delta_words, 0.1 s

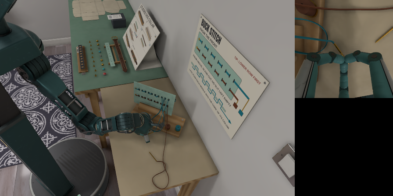R 27 865 540, 17 98 10, -65 19 -74, 0, tips 0 -7 136, 9 5 137, -7 4 136. Base. Camera 889, 3 74 67, 100 -4 0

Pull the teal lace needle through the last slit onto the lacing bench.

R left 29 down 8 near 8 tipnear 4 cw 4 tipleft 8 close 1t500512490i482490484m515491486 B500500500
